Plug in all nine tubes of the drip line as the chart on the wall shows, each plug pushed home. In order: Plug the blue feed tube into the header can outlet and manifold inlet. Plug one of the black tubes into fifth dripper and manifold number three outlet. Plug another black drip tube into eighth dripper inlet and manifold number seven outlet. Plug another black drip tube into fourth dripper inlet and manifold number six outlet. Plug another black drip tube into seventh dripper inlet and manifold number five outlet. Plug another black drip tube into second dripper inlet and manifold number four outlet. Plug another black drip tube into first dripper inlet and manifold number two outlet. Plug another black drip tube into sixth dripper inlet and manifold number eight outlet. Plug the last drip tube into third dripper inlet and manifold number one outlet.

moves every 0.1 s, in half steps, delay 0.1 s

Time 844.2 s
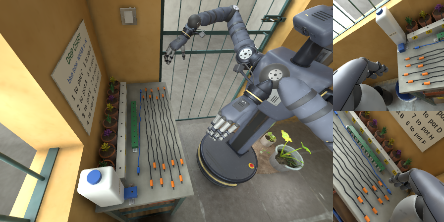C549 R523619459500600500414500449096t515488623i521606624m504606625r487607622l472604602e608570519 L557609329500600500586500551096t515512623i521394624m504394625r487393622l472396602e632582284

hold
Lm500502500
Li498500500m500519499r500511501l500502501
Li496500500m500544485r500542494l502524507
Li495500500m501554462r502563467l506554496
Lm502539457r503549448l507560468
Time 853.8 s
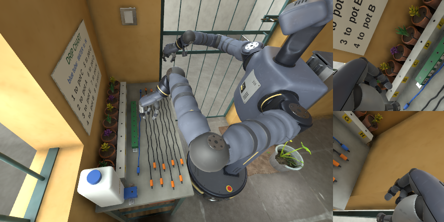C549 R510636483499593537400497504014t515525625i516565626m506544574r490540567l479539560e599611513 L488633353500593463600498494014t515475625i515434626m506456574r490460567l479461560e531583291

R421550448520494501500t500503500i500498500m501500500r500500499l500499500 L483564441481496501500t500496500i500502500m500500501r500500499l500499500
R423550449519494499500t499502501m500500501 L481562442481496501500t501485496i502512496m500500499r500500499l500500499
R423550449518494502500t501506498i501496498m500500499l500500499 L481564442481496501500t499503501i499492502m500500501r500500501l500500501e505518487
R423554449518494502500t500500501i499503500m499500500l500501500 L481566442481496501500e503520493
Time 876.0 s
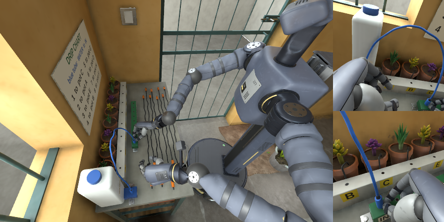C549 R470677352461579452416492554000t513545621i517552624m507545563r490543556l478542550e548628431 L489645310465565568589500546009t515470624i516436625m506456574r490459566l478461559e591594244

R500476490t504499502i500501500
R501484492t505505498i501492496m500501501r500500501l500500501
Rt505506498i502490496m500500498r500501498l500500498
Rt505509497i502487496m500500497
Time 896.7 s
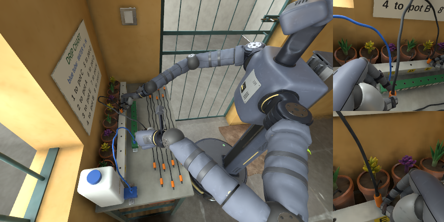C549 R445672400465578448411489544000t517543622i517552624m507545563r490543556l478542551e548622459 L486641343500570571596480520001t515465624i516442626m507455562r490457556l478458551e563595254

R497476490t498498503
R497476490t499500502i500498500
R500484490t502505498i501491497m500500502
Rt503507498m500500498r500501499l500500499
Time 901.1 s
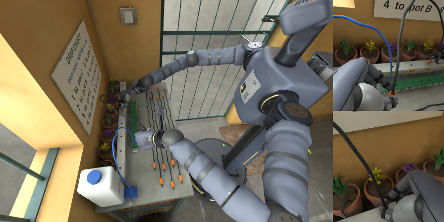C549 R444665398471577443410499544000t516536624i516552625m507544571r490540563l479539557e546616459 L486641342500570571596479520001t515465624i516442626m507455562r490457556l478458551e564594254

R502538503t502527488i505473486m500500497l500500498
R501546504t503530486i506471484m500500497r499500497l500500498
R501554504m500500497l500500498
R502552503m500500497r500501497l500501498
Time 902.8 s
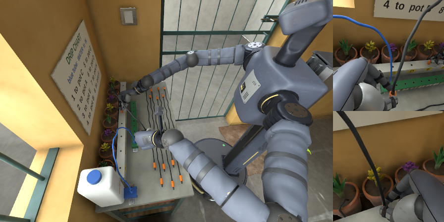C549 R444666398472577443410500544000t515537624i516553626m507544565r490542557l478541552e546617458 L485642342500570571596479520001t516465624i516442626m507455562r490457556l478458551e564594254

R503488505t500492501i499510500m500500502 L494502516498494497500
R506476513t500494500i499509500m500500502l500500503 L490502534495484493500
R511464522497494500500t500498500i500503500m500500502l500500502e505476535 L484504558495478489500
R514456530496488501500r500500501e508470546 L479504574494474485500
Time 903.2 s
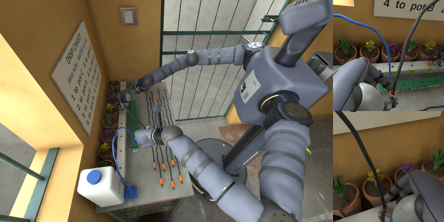C549 R444664399472577443410500544009t515530625i515564625m507544571r490540565l479539558e547616461 L484642346498571570594477526001t516465624i516442626m507455562r490457556l478458551e560595256

R514454534494482502500t500501500i500499500m500500502 L474506584491472484500e412492580
R520454535493478500500m500499501 L472508588488470489500e411490592
R527456535493476500500m500499501 L468516586486470498500t502484495i503516494e419498601
R535462532491474501500 L465528579485470503500e428506610
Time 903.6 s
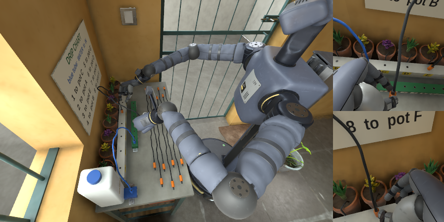C549 R448654406479575437406501533009t515530624i516564625m506544574r490540566l479539560e549610472 L479644363492576564584470546001t516465624i516442626m507455562r490457556l478458551e542593273

R544472530491472501500 L462546561486470505500e444516601
R550484526491472501500 L462560539485470506500t502481493i502520492e459526590
R551494520493474500500 L468568518485472510500t503478491i502523490e474534570
R550502516493474500500 L476566505487476519500t503475490i501526488e483534556
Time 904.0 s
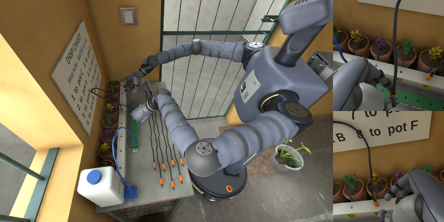C549 R458647412491570429401501513008t515530624i515564625m506543574r490540566l479539560e556609483 L470653376476582551572479567001t516464624i519442626m507455562r490457556l478458551e529597295

R544506510493474500500 L486560498488482525500t504473488i502528486
R535506507494476502500 L493546497491488526500t504475489i504526488
R523506505494482502500 L497532500495494521500t504478491i503523490
R515504504496488501500 L500520500498498514500t503486495i501515494r500499499e503528508
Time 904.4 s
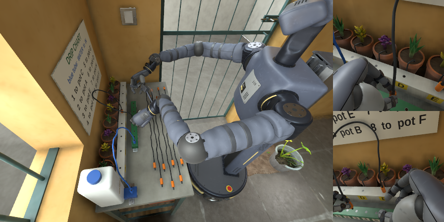C549 R467648415504567426400500495008t515530624i515564625m506543574r490540566l479539560e562614488 L465666376456581540563496577000t516464624i517442626m507455562r490457556l478458551e526604304

hold
R502500499500498500500 Lt501486495
L500500500
hold
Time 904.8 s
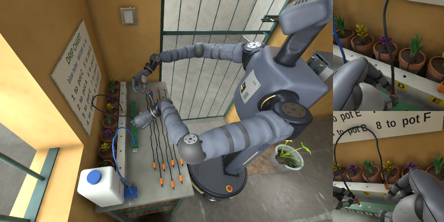C549 R470648416508565425401500489008t515530624i515564625m506543574r490540566l479539560e563616488 L465668376451578539563501578001t517464624i516441626m507455562r490457555l478458551e527608305

hold
hold
L502506503492500503500
L505512507487500506500e499520520
L503514505e504528509
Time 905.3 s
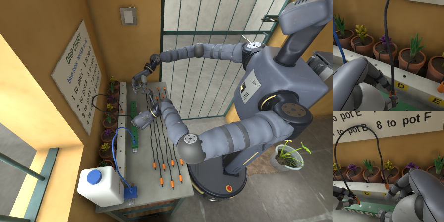C549 R470648415508565425401500489008t515530624i515564625m506543574r490540566l479539560e563617488 L465669376450579537563503578001t517464624i516441626m507455562r490457555l478458551e527608306

L499508498e504520499
L497506492
L498506494t500486496
L500508497
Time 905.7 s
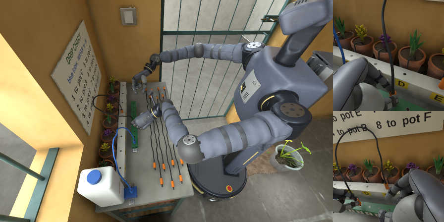C549 R469648415508565425401500489008t515530624i515564625m506543574r490540566l479539560e563617488 L465671377449579534563507578001t517464624i516441626m507455562r490457555l478458551e527612307

L500510500
L502518499
L502526499499500498500t499483493i503518493
L502524499t499480492i504521492
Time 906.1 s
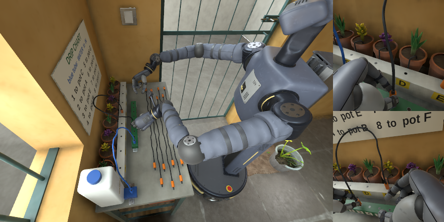C549 R470648415508565425401500489008t515530624i515564625m506543574r490540566l479539560e563617488 L465673376448578534563507578001t517464625i516442626m507455562r490457555l478458551e528613307

Lt499477491i505524490
L501516502t499475489i504527487
Lt499473488i504530485
Lt499472487i506531484
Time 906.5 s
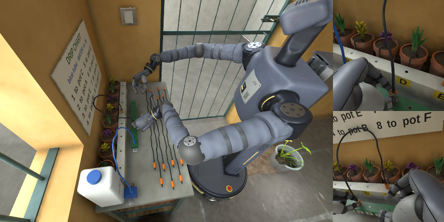C549 R470648415508565425401500489008t515530624i515564625m506543574r490540566l479539560e563617488 L465674376448579534562507578000t518463624i516441626m507455562r490457555l478458551e528614307

hold
R496502501
R496504501
hold
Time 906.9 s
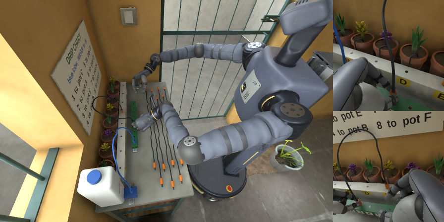C549 R470648415508565425401500489008t515530624i515564625m506543574r490540566l479539560e562617488 L465674376448579534562507578000t518463624i516441626m507455562r490457555l478458551e528614307

hold
hold
L500510500t499485495i503517494
L500504500t500501500i500501500
L500502500t500501500i499499500
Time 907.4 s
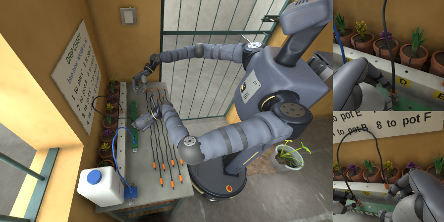C549 R470648415508565425401500489008t515530624i515564625m506543574r490540566l479539560e562617488 L465674376448579534562507578000t518463624i517441626m507455562r490457555l478458551e528614307

Lt500502500i499498500
L500500500t500503499i500497499
L500494500t500503500
L498482501509500499500t500502500
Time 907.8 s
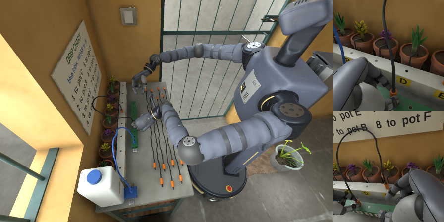C549 R469649416508565425401500489008t515530624i515564625m506543574r490540566l479539560e562617488 L465674376449579534563507578005t518466624i516438626m507455562r490457555l478458551e528614307

L496476501516500498500t498501500i499499500m500501505r500502504l500502504
L497484500512500499500t498501500i499500500m500502507l500501503
L500494500t498501500m500501505r500502507l501502506
Lr500501504l501501504
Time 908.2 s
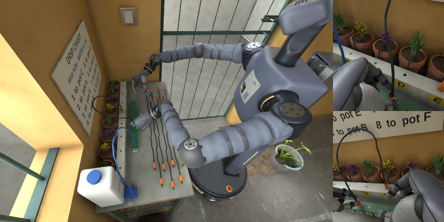C549 R469649415508565425401500489008t515530624i515564625m506543574r490540566l479539560e562617488 L465671376450577540563501578007t517468624i516437625m507456566r490458559l478460554e528613304

Lm500500502l500500503
Lt499500501r500500502l500500502
Lm500500502
R502498499 Lt499500500m499500502r500500502
Lm499500502r500500502l501500501
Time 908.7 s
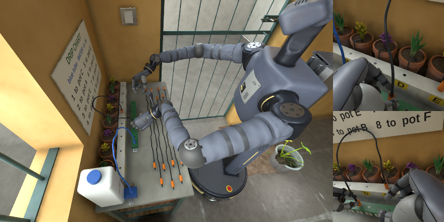C549 R469649416508565425401500489008t515530624i515564625m506543574r490540566l479539560e562617488 L465670376450577540563500578007t516469624i515437625m507457570r490459564l478461558e528613304

R503498500 Lm500500502
Lm500500502
Lm500500502
Lm500499502
Lt500496500i500505500
L499500498
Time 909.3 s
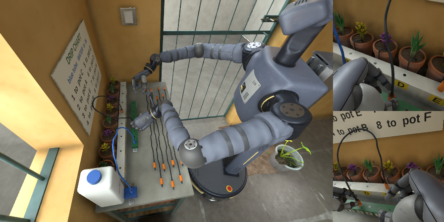C549 R470648415508565425401500489008t515530624i515564625m506543574r490540566l479539560e563617488 L465670376450577540563501578007t515469624i515437625m506457574r490459566l479461559e528613304

Lt500496500i500505500
Lt500496500i501505500
Lt500496500i501505500
Lt500496500i501506500
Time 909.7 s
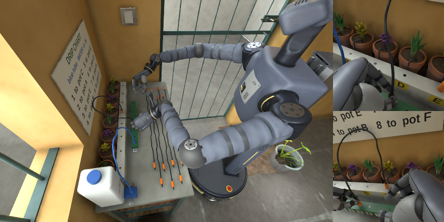C549 R470648415508565425401500489008t515530624i515564625m506543574r490540566l479539560e563617488 L464670376450577540563501578000t515464624i516443626m506456574r490459566l479461559e528613304

Lt500499500i500503499
Lt501487496i502515495m500500498r500500499l500500499
Lt503475490i505526488m500500497r500500497l500500497
Lt504466484i507531483m500500497
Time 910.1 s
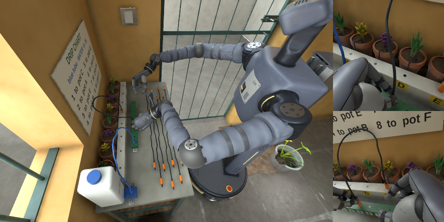C549 R470648415508565425401500489008t515530624i515564625m506543574r490540566l479539560e563617488 L464670376450577540563501578000t515464625i516447626m506456574r490459566l479461559e528613304

Lm500500497r500500497l501500497
Lt504468485m500500497r500500497
Lm500500497l501499498
Lm500500497r500500497l500500498
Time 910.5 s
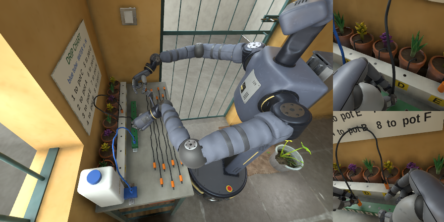C549 R470648415508565425401500489008t515530624i515564625m506543574r490540566l479539560e563617488 L464670376450577540563501578000t515461624i516446626m506456570r490459561l479461556e528613304

L500502500m500500497l500500498
L501506502m500500497r500499497l500500498
L501512502m500500497l500499498
L503520500m500500497
